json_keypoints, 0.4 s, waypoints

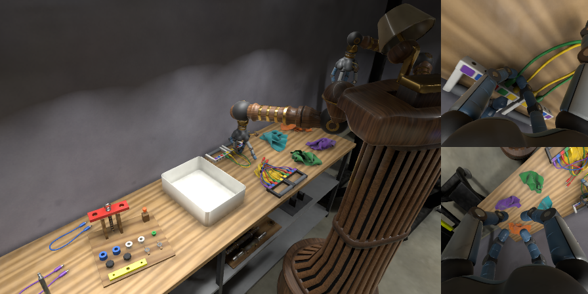R 569 -155 526, 0 0 -100, 81 58 0, 44, tips 0 -32 178, 31 0 179, 0 31 178, -32 0 179. L 717 423 19, -3 5 -100, -89 -46 1, 163, tips 0 148 155, 11 6 179, 0 -34 132, -12 6 179. Base. Camera -901 1089 1170, 80 -26 -54, -28 -96 5
{"right": {"points": [568.3, -155.8, 645.6, 542.8, -173.9, 525.5, 594.5, -136.9, 525.7], "thumb": [0.0, -31.7, 178.5], "index": [31.5, -0.1, 178.6], "middle": [0.2, 31.4, 178.5], "ring": [-31.7, -0.1, 178.7]}, "left": {"points": [721.1, 417.0, 138.8, 636.1, 380.4, 19.8, 798.1, 464.8, 18.3], "thumb": [0.0, 148.1, 154.8], "index": [10.8, 6.3, 178.8], "middle": [0.1, -34.2, 132.3], "ring": [-11.9, 6.4, 178.9]}, "base": [0.0, 0.0, 0.000]}

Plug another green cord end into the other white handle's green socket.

{"right": {"points": [569.0, -155.2, 645.4, 543.4, -173.2, 525.2, 595.2, -136.2, 525.5], "thumb": [0.0, -31.8, 178.5], "index": [31.3, -0.1, 178.8], "middle": [0.2, 31.5, 178.5], "ring": [-31.8, 0.0, 178.7]}, "left": {"points": [726.7, 422.1, 138.2, 642.7, 386.1, 18.1, 804.9, 470.7, 18.6], "thumb": [0.0, 148.2, 154.7], "index": [-5.3, 2.3, 168.7], "middle": [0.1, -33.7, 132.7], "ring": [4.7, -2.4, 169.0]}, "base": [0.2, 0.1, 0.000]}
